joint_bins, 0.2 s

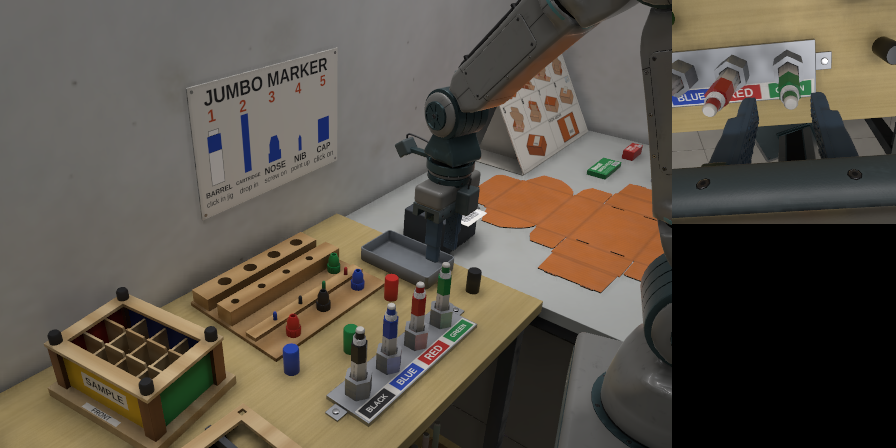R joints -3 11 -30 128 8 43 -15, 389 -151 146, 0 0 -100, -30 -95 0, 40. Torso joints 512. Camera 204 667 652, 36 -79 -49, -91 -41 0

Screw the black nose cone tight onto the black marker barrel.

125 146 136 107 137 133 134 92 128
